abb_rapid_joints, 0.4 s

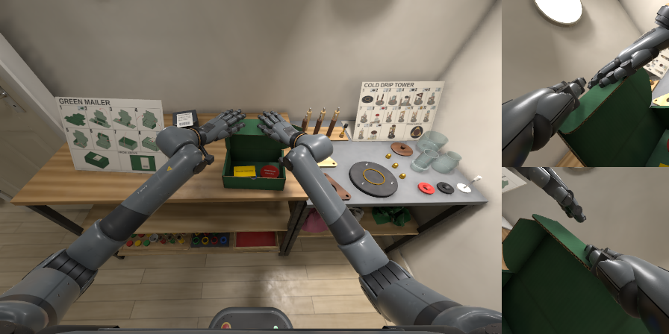R joints 19 17 -22 101 19 -42 6, 675 -78 962, 47 25 -85, 76 38 53, 28, tips 58 103 74, 33 142 96, 6 153 101, -22 144 97. L joints 22 36 -30 111 29 -42 18, 638 76 995, 40 -29 -87, -74 46 -50, 29, tips 58 -103 74, 33 -142 97, 6 -154 100, -22 -144 97. Torso joints 682. Base. Head 0 49. Camera 126 0 1435, 66 0 -75, 0 -100 0
T_ROB_R: MoveAbsJ [19.1,16.9,-21.8,101.0,18.6,-41.9,6.3], vmax, fine, tool0;
T_ROB_R: g_MoveTo 28.1;
T_ROB_R: Set_thumb [58.0,103.0,74.0];
T_ROB_R: Set_index [33.3,142.4,96.4];
T_ROB_R: Set_middle [5.6,152.8,101.5];
T_ROB_R: Set_ring [-21.9,144.2,97.0];
T_ROB_L: MoveAbsJ [22.2,35.8,-30.1,111.3,28.8,-42.2,18.2], vmax, fine, tool0;
T_ROB_L: g_MoveTo 28.7;
T_ROB_L: Set_thumb [58.0,-103.1,73.8];
T_ROB_L: Set_index [33.3,-142.4,96.6];
T_ROB_L: Set_middle [5.6,-154.2,100.3];
T_ROB_L: Set_ring [-21.9,-144.1,97.4];
Set_torso [682.1];
Set_base [0.0,0.0,0.0];
Set_head [0.0,48.7];

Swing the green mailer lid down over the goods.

T_ROB_R: MoveAbsJ [20.1,17.5,-21.9,100.4,19.4,-44.1,6.4], vmax, fine, tool0;
T_ROB_R: g_MoveTo 24.9;
T_ROB_R: Set_thumb [56.8,102.9,73.8];
T_ROB_R: Set_index [32.4,136.4,102.9];
T_ROB_R: Set_middle [5.6,152.6,102.0];
T_ROB_R: Set_ring [-22.0,143.8,97.3];
T_ROB_L: MoveAbsJ [26.3,29.9,-33.1,98.3,24.2,-35.4,15.6], vmax, fine, tool0;
T_ROB_L: g_MoveTo 28.4;
T_ROB_L: Set_index [33.5,-142.5,96.4];
T_ROB_L: Set_middle [5.6,-155.7,98.3];
T_ROB_L: Set_ring [-21.9,-144.2,96.7];
